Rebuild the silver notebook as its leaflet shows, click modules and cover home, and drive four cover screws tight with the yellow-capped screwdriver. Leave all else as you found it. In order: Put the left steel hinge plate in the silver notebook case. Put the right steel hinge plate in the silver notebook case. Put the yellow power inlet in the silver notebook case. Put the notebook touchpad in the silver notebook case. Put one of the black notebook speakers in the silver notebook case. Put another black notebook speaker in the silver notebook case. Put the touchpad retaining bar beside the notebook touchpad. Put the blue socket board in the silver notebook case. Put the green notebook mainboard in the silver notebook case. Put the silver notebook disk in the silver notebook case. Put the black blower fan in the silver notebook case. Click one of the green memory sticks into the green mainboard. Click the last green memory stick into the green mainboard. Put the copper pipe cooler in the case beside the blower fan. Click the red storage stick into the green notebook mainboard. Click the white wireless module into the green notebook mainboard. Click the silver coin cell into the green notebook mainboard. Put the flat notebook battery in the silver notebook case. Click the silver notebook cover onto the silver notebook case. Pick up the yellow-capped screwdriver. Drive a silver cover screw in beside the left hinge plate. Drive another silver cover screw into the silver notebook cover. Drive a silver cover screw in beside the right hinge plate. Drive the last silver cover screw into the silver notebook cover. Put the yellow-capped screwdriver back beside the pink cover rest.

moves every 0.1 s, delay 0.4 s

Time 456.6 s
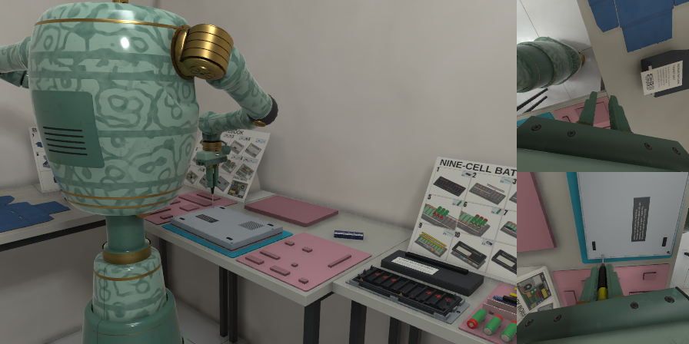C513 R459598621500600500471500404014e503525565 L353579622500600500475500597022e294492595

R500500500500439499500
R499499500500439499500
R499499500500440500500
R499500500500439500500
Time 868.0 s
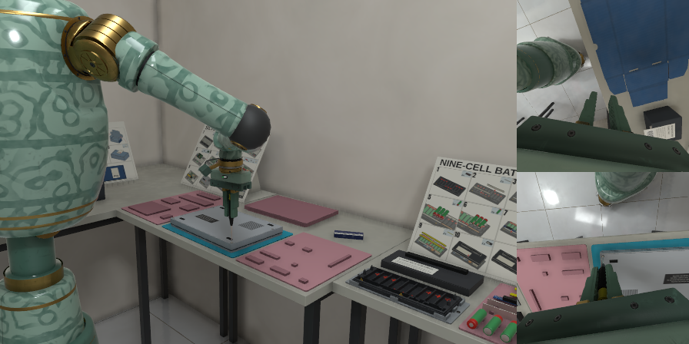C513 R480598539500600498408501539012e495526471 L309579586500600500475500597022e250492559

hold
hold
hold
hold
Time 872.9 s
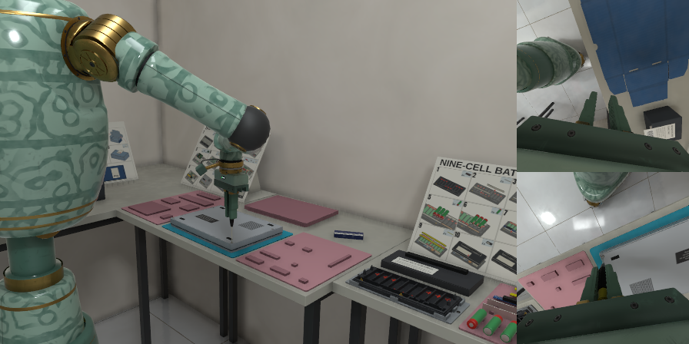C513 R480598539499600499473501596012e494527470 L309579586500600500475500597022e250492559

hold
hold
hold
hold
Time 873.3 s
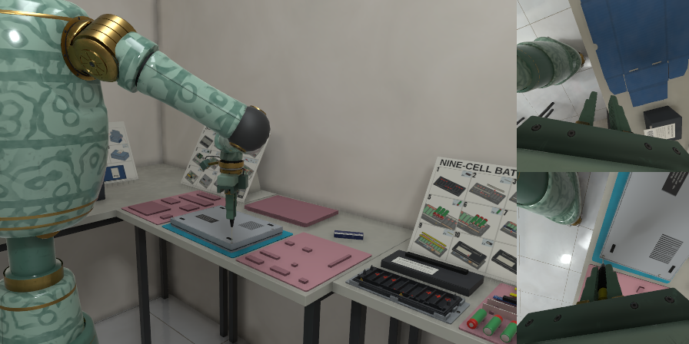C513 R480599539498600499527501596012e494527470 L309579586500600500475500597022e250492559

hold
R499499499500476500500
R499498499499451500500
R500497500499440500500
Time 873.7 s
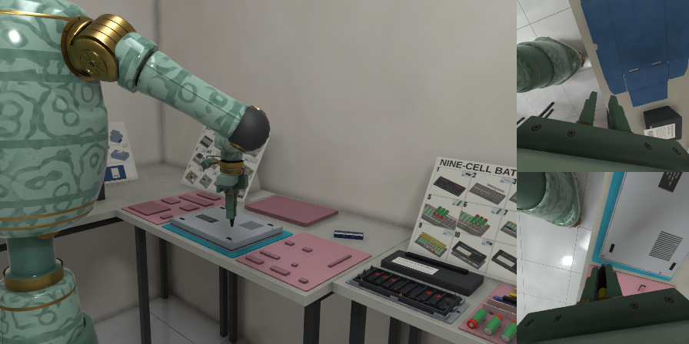C513 R480598540498600500527501596012e494527470 L309579586500600500475500597022e250492559

R500498500499440500500
R499499499499439500500
R500499498499440500500
R500499499500440500500
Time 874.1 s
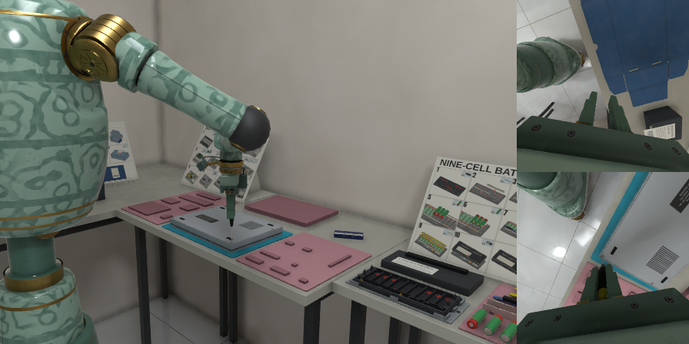C513 R480598539499600499483501598012e495526471 L309579586500600500475500597022e250492559

R501500499500439500500
R501500499500439500500
R501499499499440500500
R500499500499439500500
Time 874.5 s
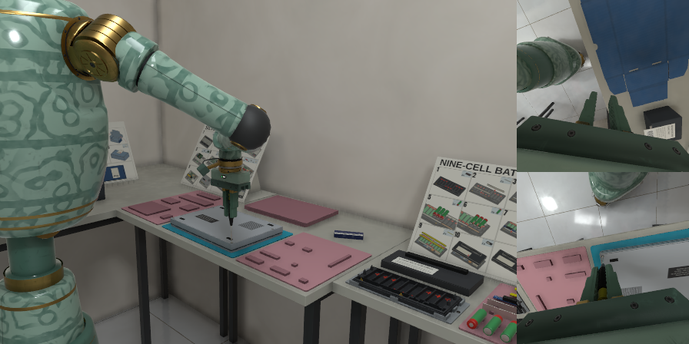C513 R480598539500600498408501540012e495526471 L309579586500600500475500597022e250492559

R500500500499439500500
R501500500500439500500
R501500500500440500500
R500500500499439500500
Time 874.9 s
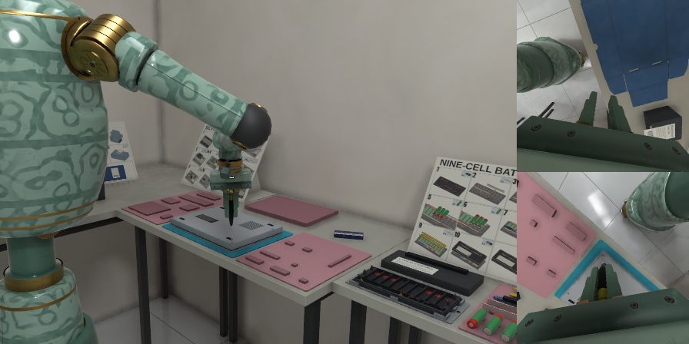C513 R480598539501600499411500454012e495525471 L309579586500600500475500597022e250492559

R500499500499440499500
R500499501500439500500
R500499500500439500500
R500500500500439500500
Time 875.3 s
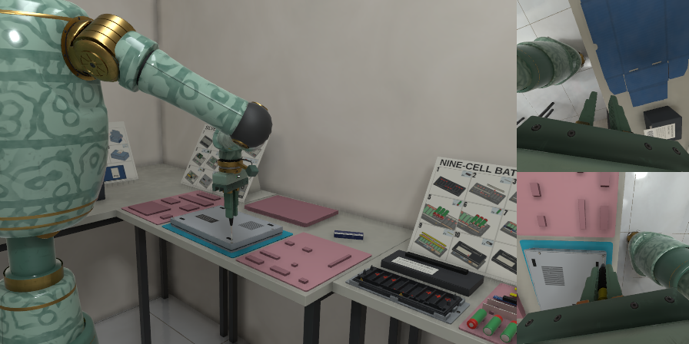C513 R481598539501600500469500405012e495525470 L309579586500600500475500597022e250492559

R500500500500439500500e499502499
R500500500499440500500
R499500500500443499500
R499499500500464500500
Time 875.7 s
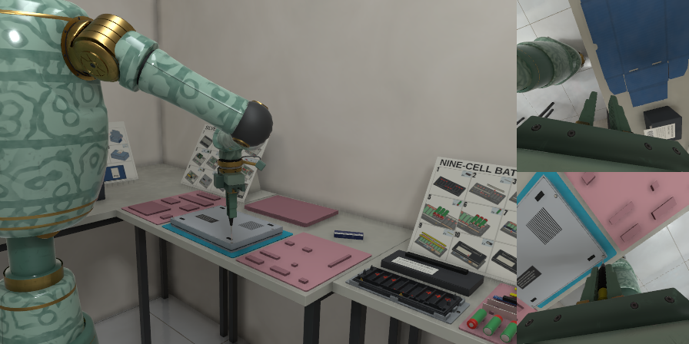C513 R481598539501600501564501423012e496524470 L309579586500600500475500597022e250492559

R500499499500486500500
hold
R500500500
R500500500500500500500
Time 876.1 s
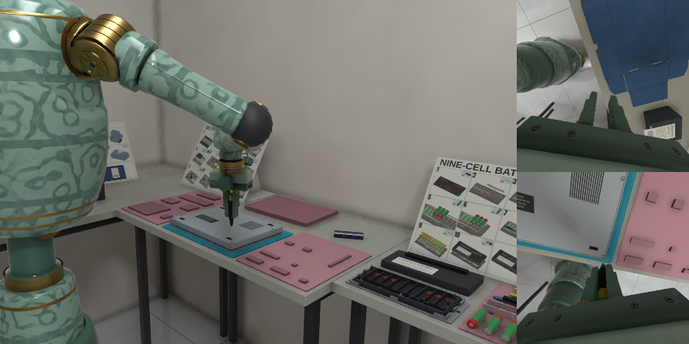C513 R480598539500600502599500484012e496524470 L310579586500600500475500597022e250492559

hold
hold
hold
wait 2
Re504492504
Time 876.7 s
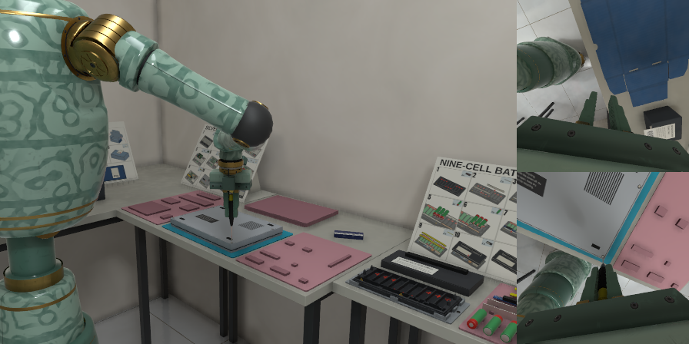C513 R481598539500600502599500489012e496524470 L309579586500600500475500597022e250492559

R499499500e507484507
Re508481509
Re508479510
R500500500e508478510
Re507478510
Re505481511
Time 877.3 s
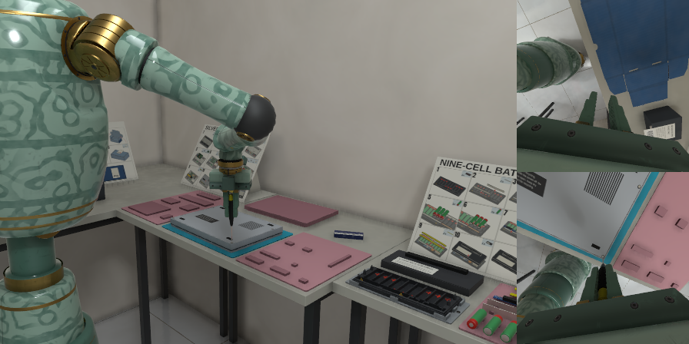C513 R480598539500600502599500489012e498519472 L310579586500600500475500597022e250492559

Re504481512
Re503481514
R499499500e503479514
Re502479514
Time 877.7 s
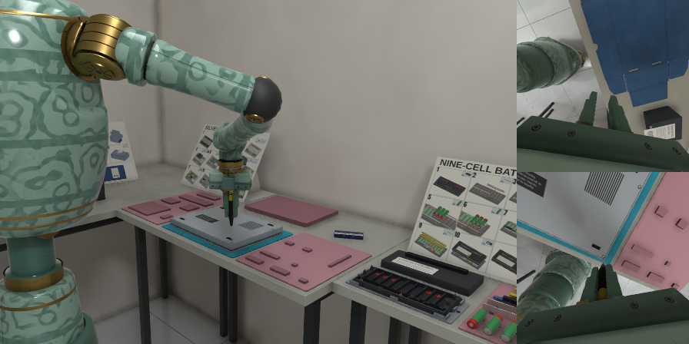C513 R481598539500600502599500489012e501510476 L310579586500600500475500597022e250492559

Re500480516
Re500484511
hold
hold
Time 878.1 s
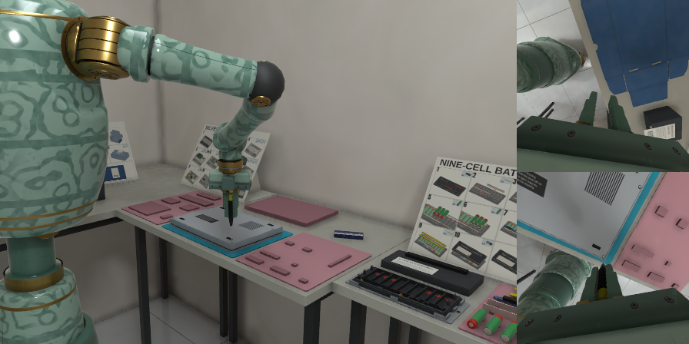C513 R480598539500600502599500489012e502502482 L309579586500600500475500597022e250492559

hold
hold
R500501500500487501500
R500502500500474501500
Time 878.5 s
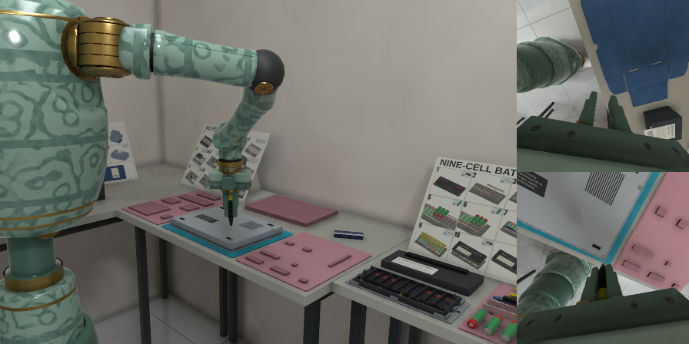C513 R480598539500600502599500489012e502498485 L310579586500600500475500597022e250492559

R500502500500469500500
R500501500500476500500
R500500500500507500500
R501500500500540500500e500498501
R501500500500557500500
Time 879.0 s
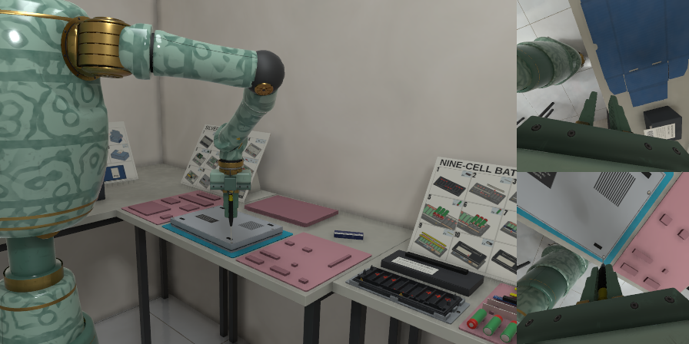C513 R480598539499600501598501518012e502499485 L310579586500600500475500597022e250492559

R500499500500560500500
R500500499500560500500e500498501
R500500499500561500500
R500499499500561500500
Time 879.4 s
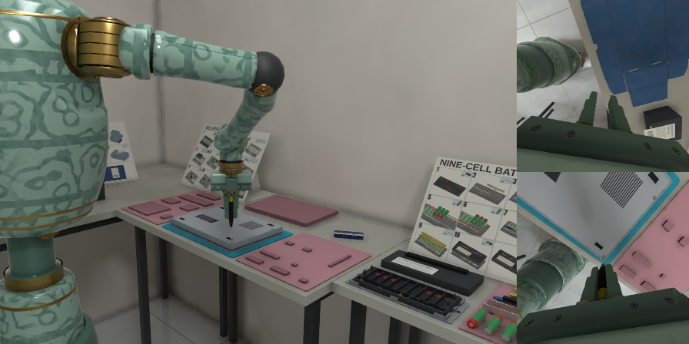C513 R481599539499600502599501489012e502499485 L309579586500600500475500597022e250492559

R499500499500561499500
R499500499501561499500e499499504
R499500499501561500500
R500499499501561501500
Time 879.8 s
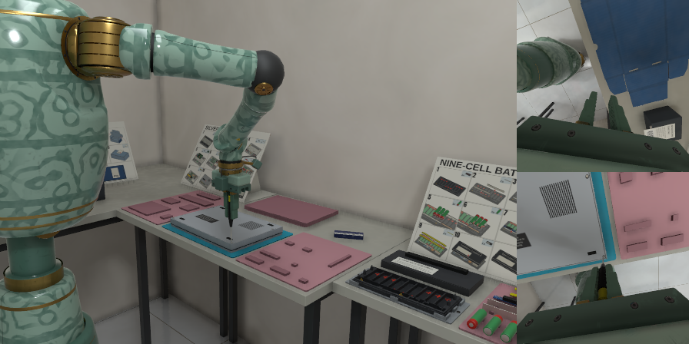C513 R481598539501600501544500410012e502499486 L309579586500600500475500597022e250492559

R500500499501561501500
R499500500500561501500e500499501
R499500500500561501500
R500499500500561500500
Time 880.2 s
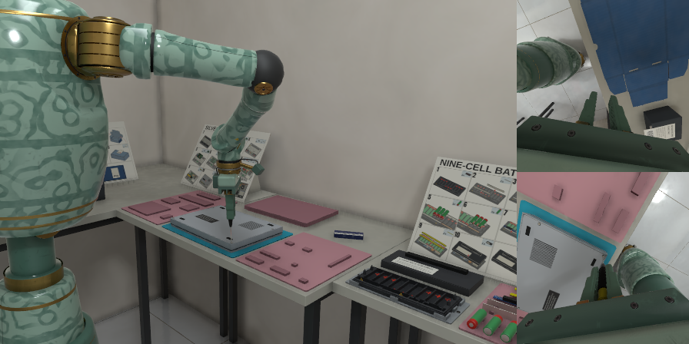C513 R480599539502600500469501405012e502499486 L309579586500600500475500597022e250492559

R500499500500560500500e500498501
R500499500500560501500
R499500500500561501500
R499500500500561500500e500498501
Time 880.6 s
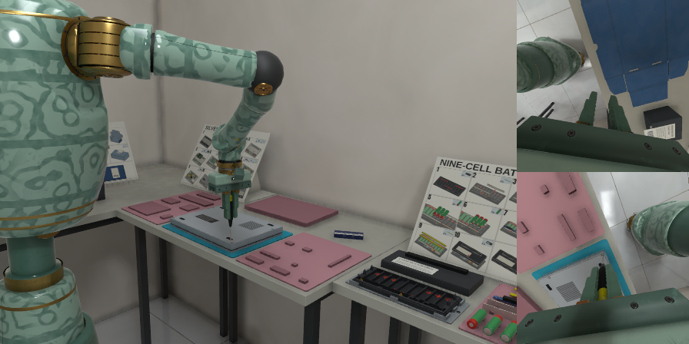C513 R480599539501600499406500465012e502499487 L309579586500600500475500597022e250492559

R499500501500561500500
R500499501500561500500
R500500500500561500500e500498501
R500500500501561500500
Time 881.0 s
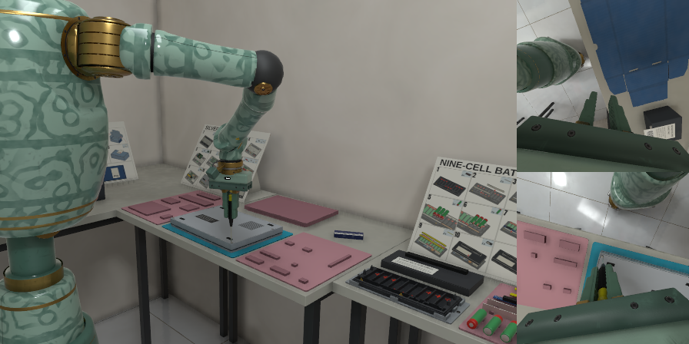C513 R480599539499600498420500559012e501498487 L310579586500600500475500597022e250492559

R500499500501557499500
R500499499500536499500
R500499500500513500500
R500500500
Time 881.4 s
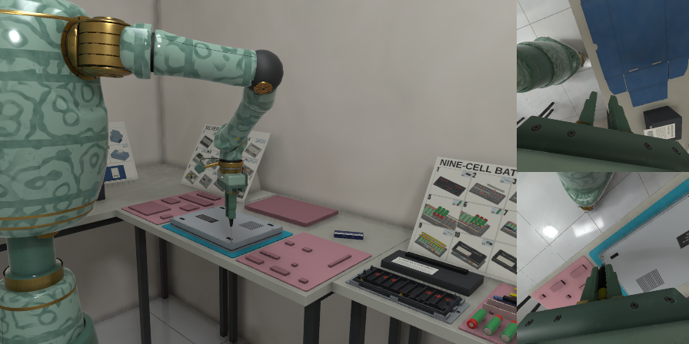C513 R480599539498600499485501599012e501498488 L310579586500600500475500597022e250492559

hold
R500500500500500500500
hold
hold
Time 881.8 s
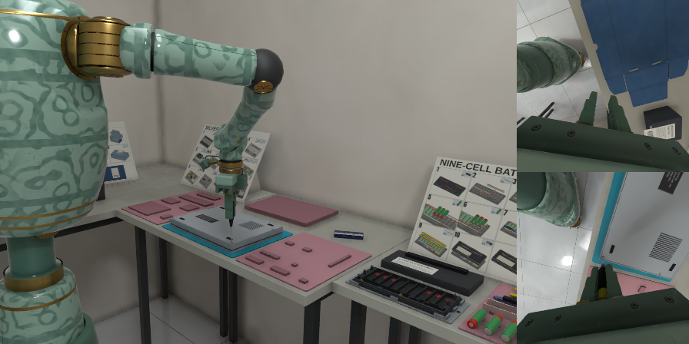C513 R480598540498600499528501596012e501498487 L309579586500600500475500597022e250492559

R500498499500476500500
R500497499500451500500
R500497499500440500500e500499501
R500498499500440500500
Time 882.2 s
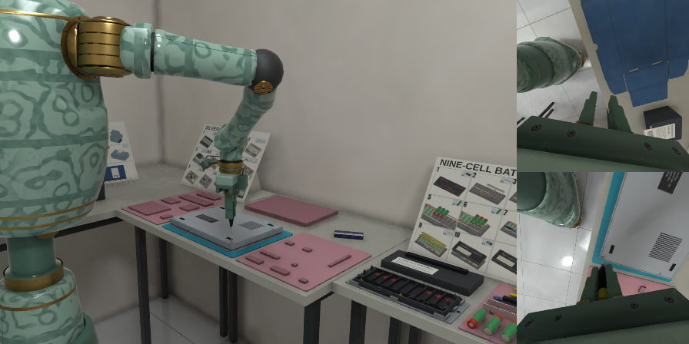C513 R480599540498600499528501596012e501498487 L309579586500600500475500597022e250492559

R500499499500439500500
R500500499500439500500
R501499499500440499500e500498501
R501499499499439499500
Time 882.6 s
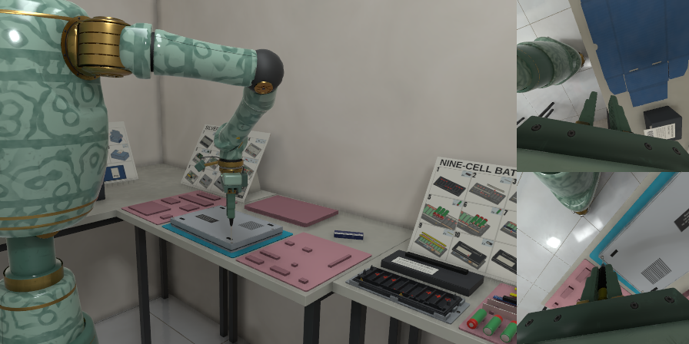C513 R480598539499600499462500592012e502497487 L309579586500600500475500597022e250492559

R500500500499439500500
R500500500499439500500
R501499500500440500500
R500500499500440499500e500499500
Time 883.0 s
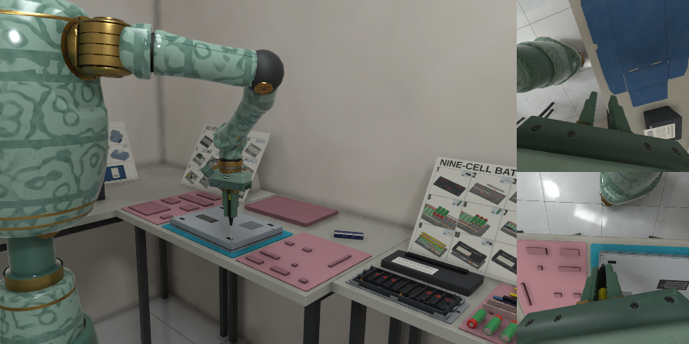C513 R480597539500600499402500518012e502497487 L309579586500600500475500597022e250492559

R500500499500439499500
R500499500500439499500
R500500500499440500500
R500500500499443500500
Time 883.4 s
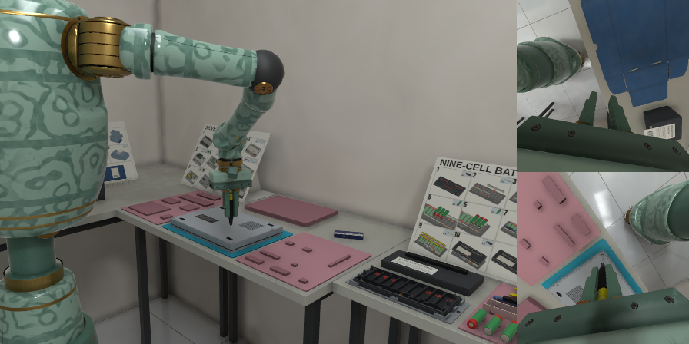C513 R481598539501600499417500444012e502498486 L310579586500600500475500597022e250492559

R500500500500464500500
R500499500501486500500
hold
hold
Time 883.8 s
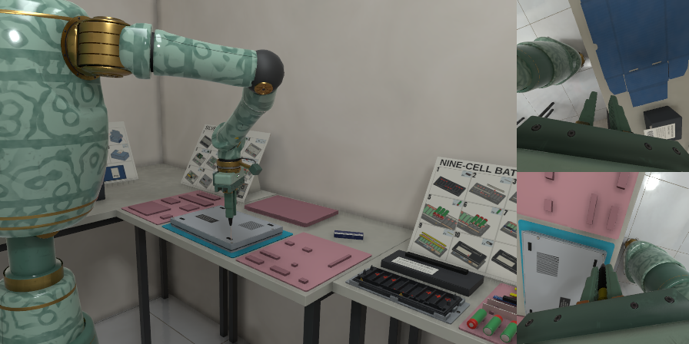C513 R481598539502600500501500400012e502499486 L310579586500600500475500597022e250492559

R500500500500500500500
hold
hold
hold
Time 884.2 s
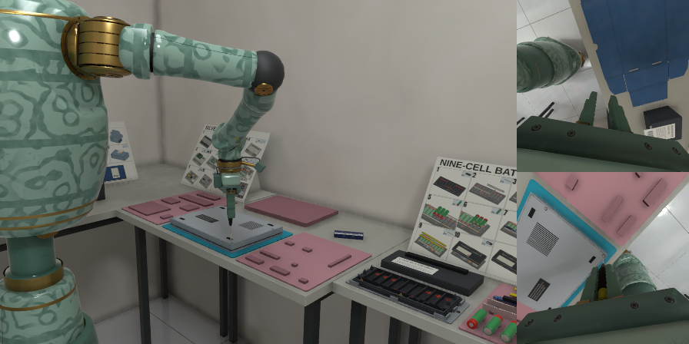C513 R481598539501600501513501401012e502499485 L309579586500600500475500597022e250492559

hold
R501500500500475500500
R501500500500450499500e500498501
R501500499500440499500
R500500500500439500500
R500501500499440500500
R500501500500440500500
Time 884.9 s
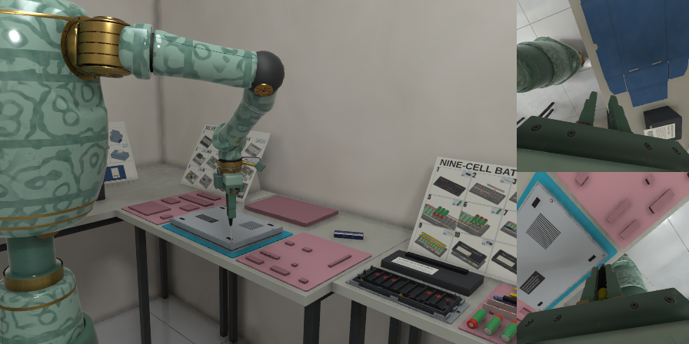C513 R481598539501600501546501411012e502498485 L309579586500600500475500597022e250492559

R499500501500440500500
R499500500500447500500e500498502
R500501500499488500500
R501500500500533500500
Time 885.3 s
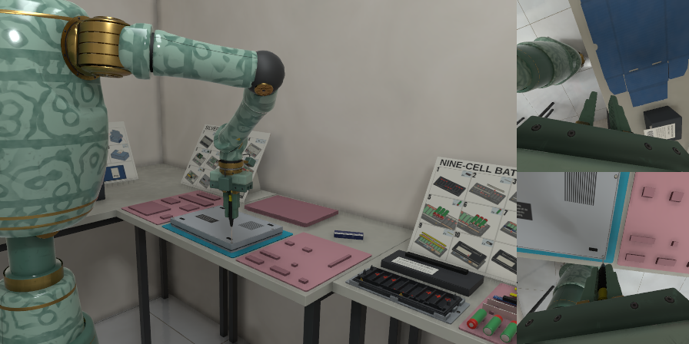C513 R481598539500600502598501479012e502499485 L309579586500600500475500597022e250492559

R501500499500556500500
R500500499500560500500
R500500499500560500500e499499504
R500500499500560500500
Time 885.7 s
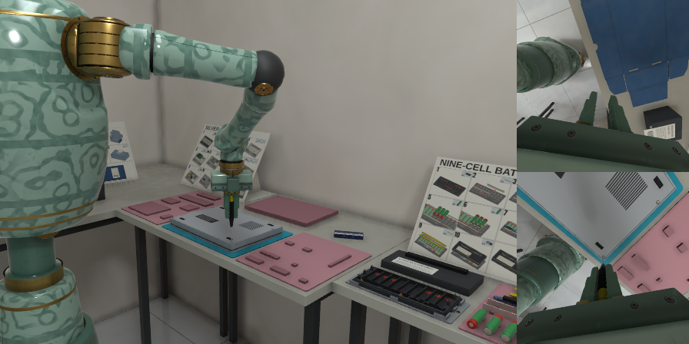C513 R481598540499600501600501499012e502499485 L309579586500600500475500597022e250492559

R500500499500561500500
R500500498500560500500
R500500498501561500500
R500500499501561500500e500498502
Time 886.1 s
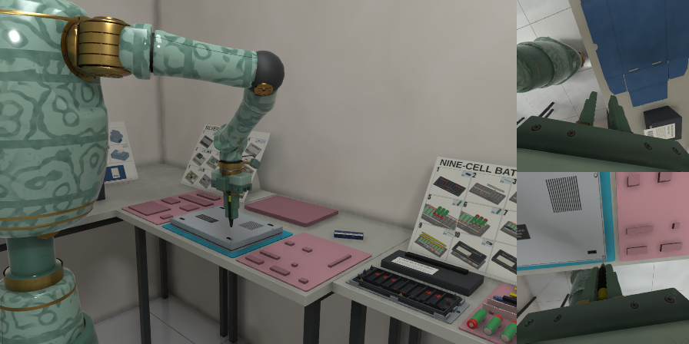C513 R481598539501600501563501422012e502498485 L309579586500600500475500597022e250492559

R499500499500561500500
R499500499500561501500
R499500500500561501500
R500500500500560501500e499499503
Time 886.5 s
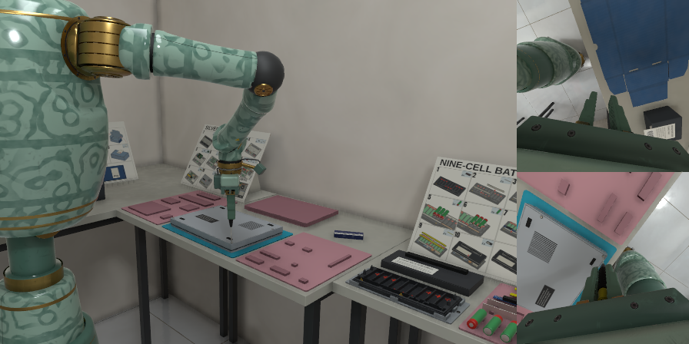C513 R481599539502600501479502402012e502499485 L309579586500600500475500597022e250492559

R499500500500560501500
R499499500500561500500
R499500500500561500500
R500500501500561500500e500498502
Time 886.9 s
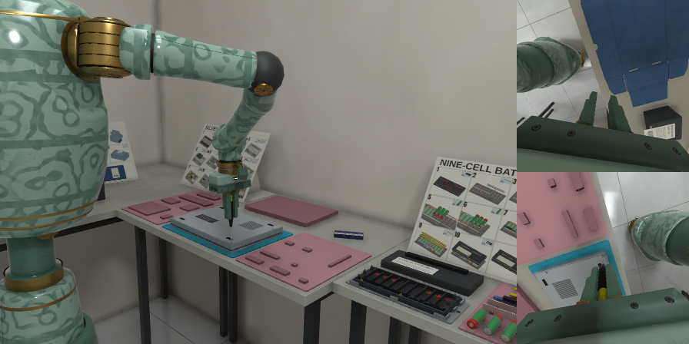C513 R481598539501600499407500464012e502499486 L309579586500600500475500597022e250492559

R500500501500561500500
R499499501500560500500
R499500500501561500500e500498501
R500500500501561500500
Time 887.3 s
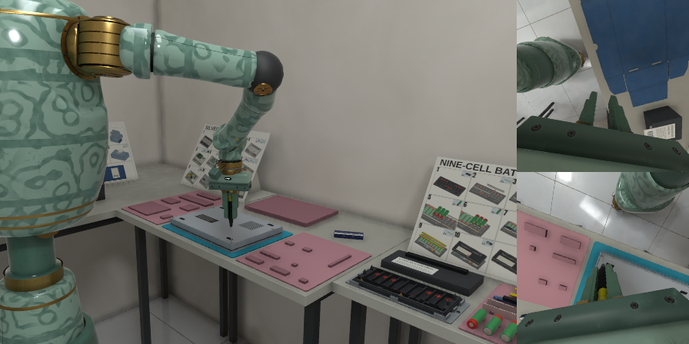C513 R480599539500600498414501550012e501498487 L309579586500600500475500597022e250492559

R500499500501561500500
R501499500501557500500
R500500500500536500500
R500500500500513500500
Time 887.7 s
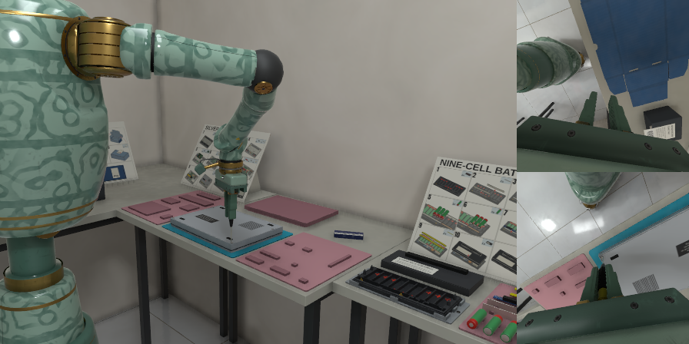C513 R480599539499600499485501599012e501498487 L309579586500600500475500597022e250492559

hold
hold
hold
hold
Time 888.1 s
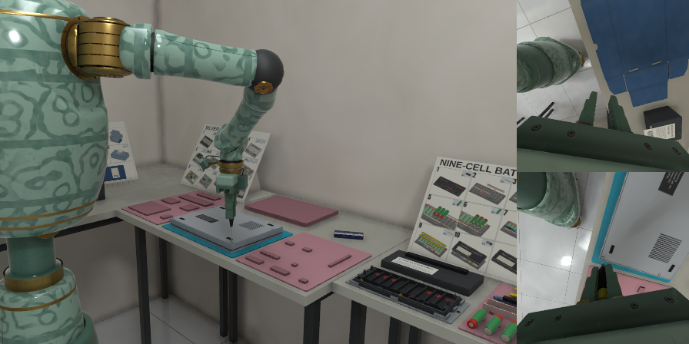C513 R480599540498600500528501596012e502498487 L309579586500600500475500597022e250492559

hold
R500499499500476500500
R500498499500451500500e500497501
R500497498499441500500
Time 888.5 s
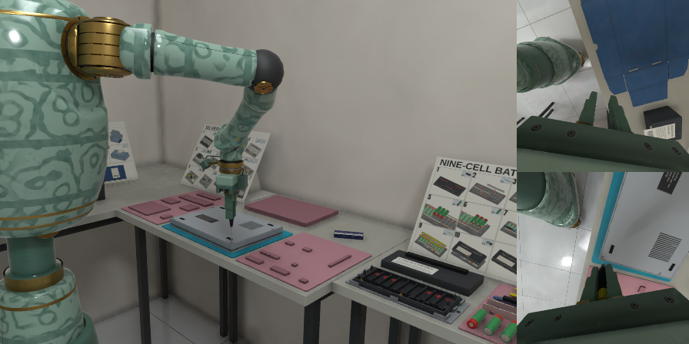C513 R480599540499600500527500596012e502498487 L309579586500600500475500597022e250492559

R500497499499440499500
R500499499499440500500
R500499499500440500500
R501499499500440500500
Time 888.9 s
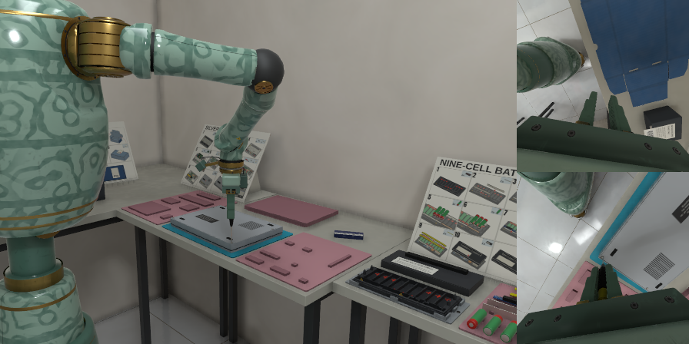C513 R480598539499600499462500592012e502497487 L310579586500600500475500597022e250492559

R501500499499440500500e500499501
R501500500499439499500
R500500500500439499500
R500500499500439500500
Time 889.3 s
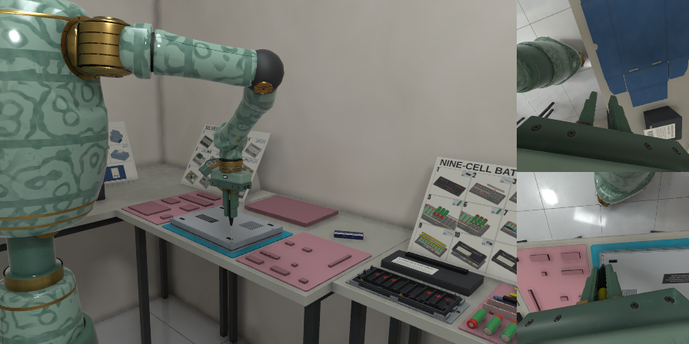C513 R480598539500600498404500529012e502498486 L310579586500600500475500597022e250492559

R500500499499439500500e500499500
R501499500500439499500
R501499501500439499500
R500500499500440500500
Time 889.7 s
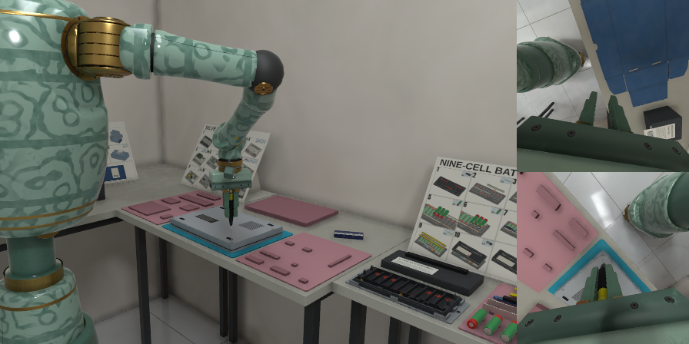C513 R480598539501600499411500454012e502499486 L309579586500600500475500597022e250492559

R500499500500440500500e501499498
R501499500500439500500
R500499501500439500500
R500500500500440500500
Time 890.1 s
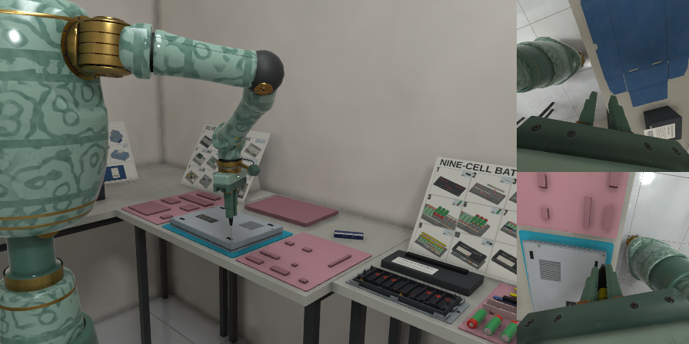C513 R481598539502600500480501402012e502499485 L309579586500600500475500597022e250492559

R500500500500440500500e500498500
R500500500500439500500
R499499501500443500500
R499500500500464500500
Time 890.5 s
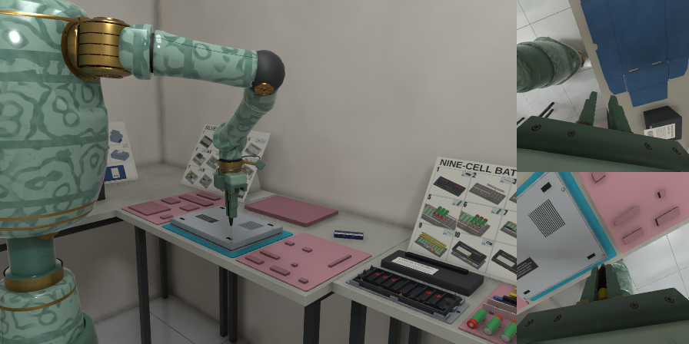C513 R481598539500600502572501430012e502499484 L309579586500600500475500597022e250492559

R500500500500487500500
hold
R500499500
R500499500500499499500
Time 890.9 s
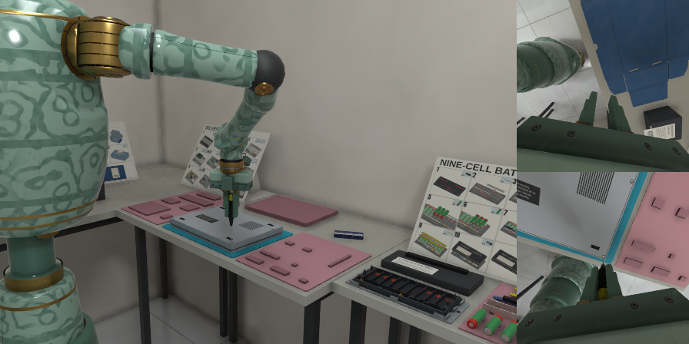C513 R481598539499600502599501487012e502498484 L309579586500600500475500597022e250492559

hold
R500500500500500500500
hold
hold
hold
